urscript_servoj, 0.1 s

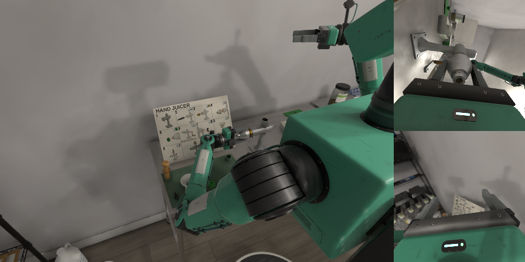R joints 61 48 -14 134 -105 66 28, 496 -168 617, 67 73 -10, 73 -68 -5, 110. L joints 25 16 -37 86 -67 57 9, 562 -59 146, -2 -100 0, 0 0 100, 57. Torso joints 764. Base. Camera -123 471 796, 74 -29 -60, -37 -93 -1
servoj([1.0680, 0.8297, -0.2364, 2.3345, -1.8342, 1.1554, 0.4959]) # right
rq_move(0) # right
servoj([0.4442, 0.2809, -0.6432, 1.5013, -1.1781, 0.9998, 0.1541]) # left
rq_move(122) # left
set_torso([0.764])
set_base([0.000, 0.000, 0.0000])

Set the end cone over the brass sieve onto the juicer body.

servoj([1.0665, 0.8296, -0.2364, 2.3363, -1.8355, 1.1548, 0.4964]) # right
servoj([0.4451, 0.2528, -0.6475, 1.4924, -1.2046, 0.9907, 0.1619]) # left
rq_move(152) # left
set_base([0.000, 0.000, 0.0003])
